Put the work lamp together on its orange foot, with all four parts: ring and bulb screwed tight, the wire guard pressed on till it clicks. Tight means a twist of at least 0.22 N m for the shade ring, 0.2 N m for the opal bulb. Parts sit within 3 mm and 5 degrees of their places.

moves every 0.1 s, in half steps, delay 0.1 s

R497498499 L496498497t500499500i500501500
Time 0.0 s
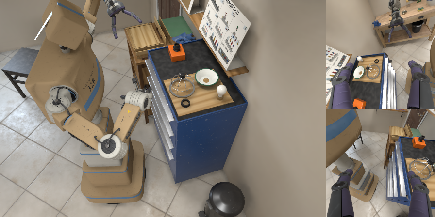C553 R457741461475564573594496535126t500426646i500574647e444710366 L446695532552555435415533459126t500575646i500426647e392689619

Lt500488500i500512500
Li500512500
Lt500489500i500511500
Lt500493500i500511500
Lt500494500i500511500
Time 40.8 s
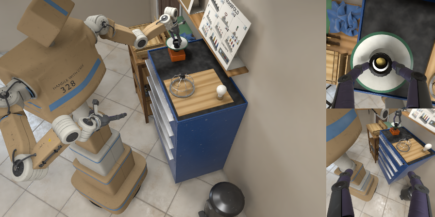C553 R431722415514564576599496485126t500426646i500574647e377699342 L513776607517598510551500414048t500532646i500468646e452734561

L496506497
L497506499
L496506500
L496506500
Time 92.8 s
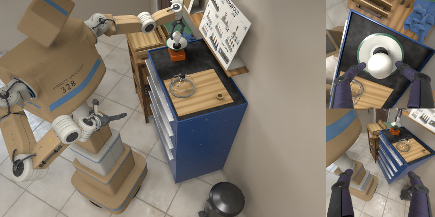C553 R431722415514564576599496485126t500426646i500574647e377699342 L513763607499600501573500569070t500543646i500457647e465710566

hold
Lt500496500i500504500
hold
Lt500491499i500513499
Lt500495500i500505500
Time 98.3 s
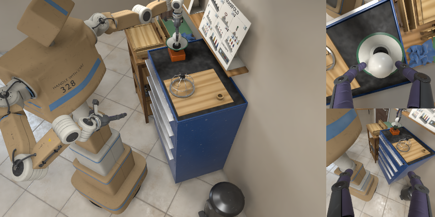C553 R431722415514564576599496485126t500426646i500574647e377699342 L513764607500600499469501595068t500543646i500458647e460705576

L494496497500386500500
L494496497502386499500
L496498497502384499500
L496498497500386500500
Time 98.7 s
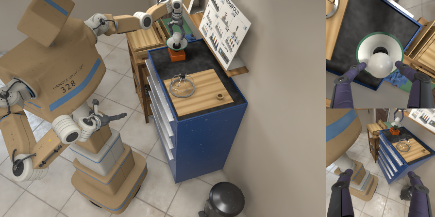C553 R431722415514564576599496485126t500426646i500574647e377699342 L513764607500600499408501538068t500543646i500458647e460713572

L495496498500388500500
L495496498500388500500
L496496497500388500500
L496496497500386500500
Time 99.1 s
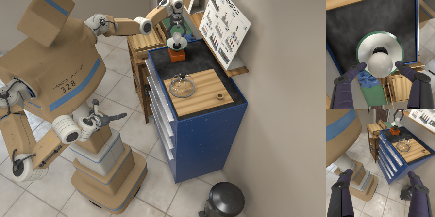C553 R431722415514564576599496485126t500426646i500574647e377699342 L513764607501600499406500466068t500543646i500458647e460718568

L496496497503386501500
L496496497503388501500
L495496498502386499500
L496496500500386500500
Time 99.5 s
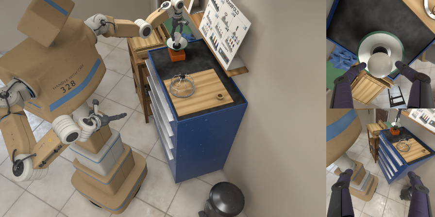C553 R431722415514564576599496485126t500426646i500574647e377699342 L512763607500600500464500407068t500543646i500458647e459721567

L497498499500386500500
L497496499502386499500
L496496497502388499500
L495496498500386500500
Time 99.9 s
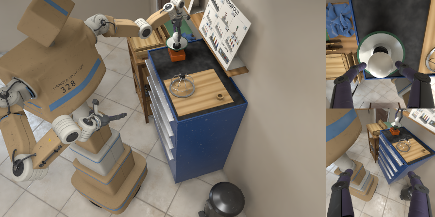C553 R431722415514564576599496485126t500426646i500574647e377699342 L513764607500600500547500412068t500543646i500458647e460720567

L495496498500386500500
L496496497500384500500
L497496499502388499500e511484499
L497496499501386502500
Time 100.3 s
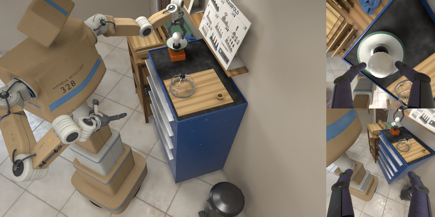C553 R431722415514564576599496485126t500426646i500574647e377699342 L513764607500600500599500488068t500543646i500458647e461717567

L495496498500386500500
L495496498500384500500
L495496498500392500500
L495494498501426502500
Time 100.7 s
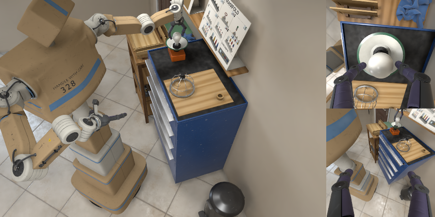C553 R431722415514564576599496485126t500426646i500574647e377699342 L513764607500600500577500564068t500543646i500458647e465711566

L495496496501470502500
L496496497
L495496498e497506499
Le497506499
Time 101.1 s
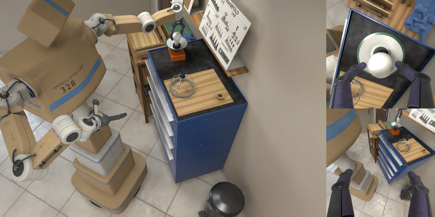C553 R431722415514564576599496485126t500426646i500574647e377699342 L513764607499600500573501569068t500543646i500458647e465710566

hold
Lt500496500i500504500
Lt500498500i500502500
Lt500491499i500514498
Lt500495500i500505500
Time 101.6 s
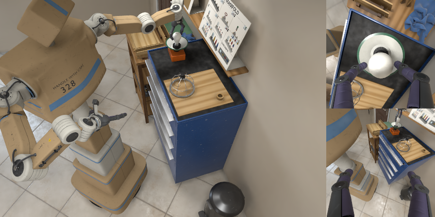C553 R431722415514564576599496485126t500426646i500574647e377699342 L513764607499600500573501568060t500539646i500462646e465711566

Lt500495500i500505500
Lt500493499i500511499
Lt500483497i500526494
Lt500474493i500538487
L495496498500502500500
L496496497500538500500t500474493i500536488
L496496497500584500500t500476494i500534489
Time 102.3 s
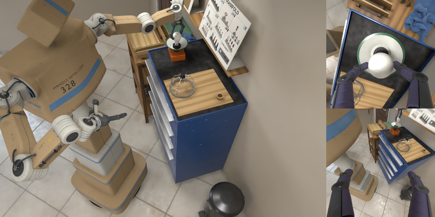C553 R431722415514564576599496485126t500426646i500574647e377699342 L513764607499600500580501561053t500536646i500466646e465711566

L496496497499610498500t500477494i500533490
L494496497499614498500t500478494i500531490
L494496497500614500500t500479495i500531491
L496496497500614500500i500530491
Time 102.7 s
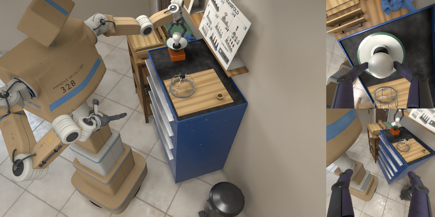C553 R431722415514564576599497485126t500426646i500574647e377699342 L513764607499600501596501471054t500536646i500466646e462717567

L495496496500616500500
L494496497499614498500
L495496498497614499500
L495496496500614500500
